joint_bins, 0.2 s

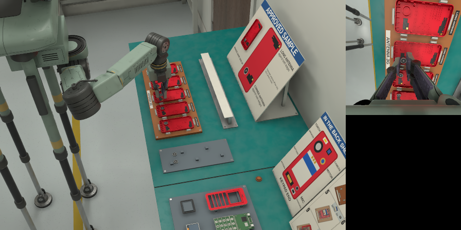R joints 88 108 -75 132 -63 86 -49, 541 -84 49, -1 7 -100, 100 9 0, 13. Torso joints 550. Base. Camera 423 -1399 1203, 9 71 -70, 98 -17 -5

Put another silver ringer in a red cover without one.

123 131 127 134 128 120 150 19 128 128 128 128
